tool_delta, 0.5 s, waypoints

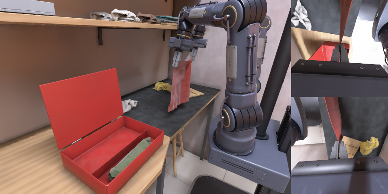R 289 153 1010, -8 99 6, -82 -10 56, 2. L 151 153 807, -20 97 -11, 81 10 -58, 2. Base. Camera 471, 1 38 93, 100 -2 0

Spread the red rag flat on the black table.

R498500502504500500499 L498501503496500501503 B500500500
